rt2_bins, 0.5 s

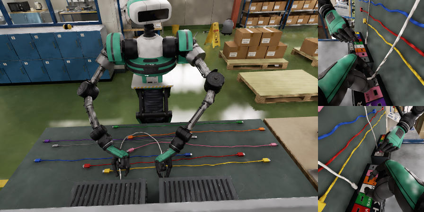R 602 -152 64, 70 0 -72, 1 100 0, 12, tips 15 28 124, 15 66 126, 6 44 74, -10 41 66, -21 39 59. L 618 47 45, 69 0 -73, 0 100 1, 0, tips 16 -36 124, 16 -58 126, 7 -45 63, -10 -43 56, -22 -42 51. Base. Camera 1079 38 795, -81 0 -59, 2 100 -3

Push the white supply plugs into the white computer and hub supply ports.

0 128 128 128 128 128 128 221 128 128 128 128 128 128 128 128 128 128 128 128 128 128 128 131 129 128 128 128 128 255 128 121 125 129 134 125 128 128 128 128 128 128 128 128 128 128 128 128
